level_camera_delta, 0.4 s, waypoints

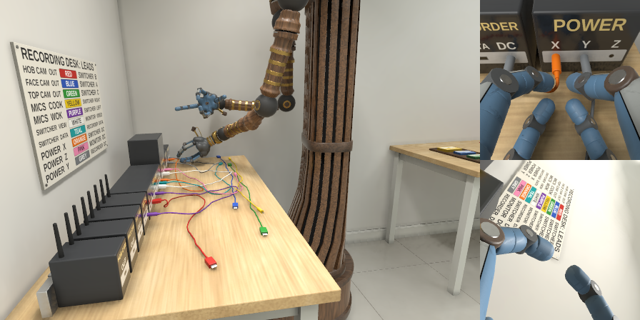R -222 79 1543, -32 -7 -95, -18 -98 13, 26, tips 0 -23 163, 146 0 158, 0 23 163, -146 0 158. L -350 386 1604, -89 44 -11, -40 -63 66, 27, tips 0 24 179, 23 0 179, 0 -23 179, -24 0 179. Base. Camera 436, -1 25 97, 100 3 0

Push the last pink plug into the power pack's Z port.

R500500500500500500501t500499499i500500500m500500500r501500500 L529488474500500499504t500502500i502500500m500498500r498500500 B500500500
